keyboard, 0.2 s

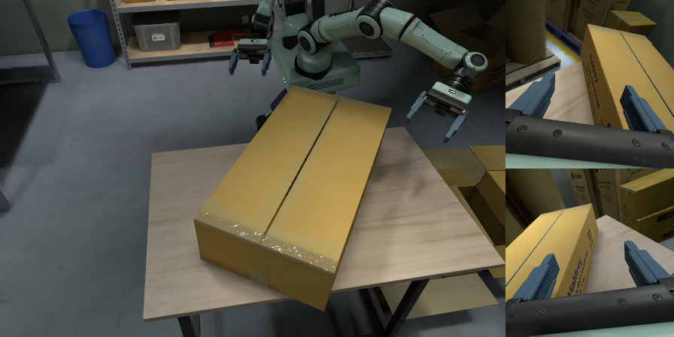R -19 587 1071, -19 23 -95, -97 8 22, 94. L 446 587 771, -63 37 -68, -76 -11 64, 94. Camera 861, 0 69 73, 100 1 0

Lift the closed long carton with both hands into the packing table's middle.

esc
